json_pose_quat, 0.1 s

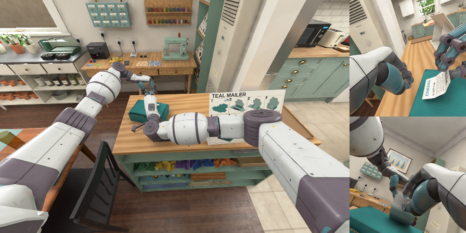R 727 226 159, 83 26 -49, 51 2 86, 17, tips 21 38 153, 33 76 155, 9 75 155. L 838 243 128, -14 -40 -91, -45 84 -30, 0, tips 21 -54 151, 32 -62 154, 7 -61 153. Base. Head 6 46. Camera 122 8 660, 69 7 -72, 10 -99 0
{"right": {"position": [0.727, 0.226, 0.159], "rotation": [0.271, 0.559, 0.659, 0.424], "gripper": 0.017, "thumb": [0.021, 0.038, 0.153], "index": [0.033, 0.076, 0.155], "middle": [0.009, 0.075, 0.155]}, "left": {"position": [0.838, 0.243, 0.128], "rotation": [0.115, 0.213, -0.953, 0.182], "gripper": 0.000, "thumb": [0.021, -0.054, 0.151], "index": [0.032, -0.062, 0.154], "middle": [0.007, -0.061, 0.153]}, "base": [0.000, 0.000, 0.000], "head": [0.100, 0.801]}

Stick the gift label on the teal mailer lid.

{"right": {"position": [0.721, 0.227, 0.151], "rotation": [0.258, 0.567, 0.663, 0.415], "gripper": 0.016, "thumb": [0.021, 0.039, 0.153], "index": [0.033, 0.077, 0.155]}, "left": {"thumb": [0.026, -0.082, 0.138], "index": [0.028, -0.041, 0.144], "middle": [0.007, -0.052, 0.149]}}
